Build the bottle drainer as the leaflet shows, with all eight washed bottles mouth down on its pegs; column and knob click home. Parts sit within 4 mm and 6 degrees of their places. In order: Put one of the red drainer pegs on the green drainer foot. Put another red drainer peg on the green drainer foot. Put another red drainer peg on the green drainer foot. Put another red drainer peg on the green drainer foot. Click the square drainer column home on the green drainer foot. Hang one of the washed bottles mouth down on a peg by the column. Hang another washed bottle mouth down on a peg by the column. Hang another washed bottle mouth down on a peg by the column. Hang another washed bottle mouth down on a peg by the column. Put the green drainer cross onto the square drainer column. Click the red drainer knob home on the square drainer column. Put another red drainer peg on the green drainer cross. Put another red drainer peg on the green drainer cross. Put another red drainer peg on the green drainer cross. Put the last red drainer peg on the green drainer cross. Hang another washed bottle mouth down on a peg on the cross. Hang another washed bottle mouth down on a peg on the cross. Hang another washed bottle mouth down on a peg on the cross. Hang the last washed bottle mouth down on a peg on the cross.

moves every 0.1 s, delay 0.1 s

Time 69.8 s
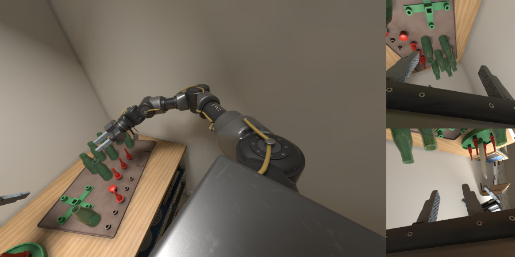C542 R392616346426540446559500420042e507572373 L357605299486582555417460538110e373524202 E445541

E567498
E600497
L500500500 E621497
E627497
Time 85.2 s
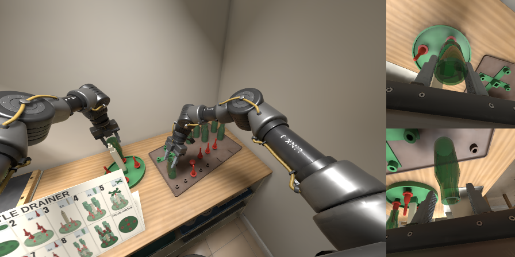C540 R468647349463587466567500425056e541558334 L392638371500600500575500567049e400551310 E491540

L500514499
L500507499
L500502500
hold
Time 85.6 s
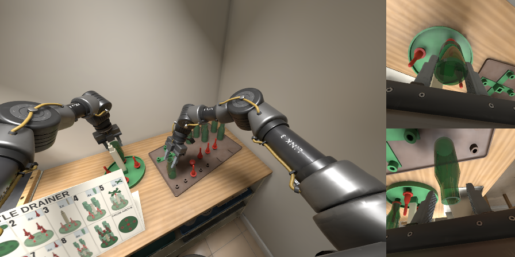C540 R469647349463587466567500425056e541557334 L393643371500600500575500567049e400555310 E491540

hold
R500500500500500500460 L501500500500500499527
R500500500500500500460
R500500500500500500460 L500500500
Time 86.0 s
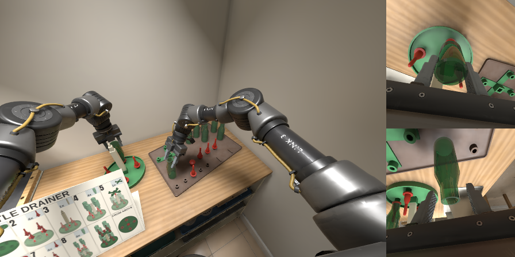C540 R468647349463587467567500425056e541557334 L393643371500600500575500567051e400555311 E491540

R500500500500500500460
R500500500500500500462
hold
R500499499
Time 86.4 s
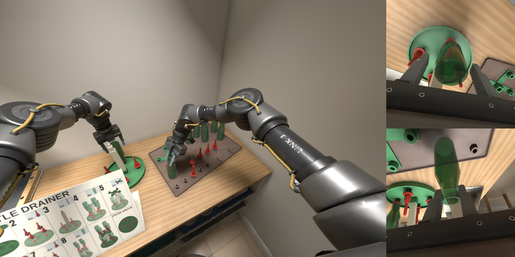C540 R468647349463587466567500425030e540558334 L393643371501600500575499567076e400555311 E491540

R500495499
R500489500 L500499500
R500480501501500501500e506483502
R500473500501500503500e512480502 L500498499
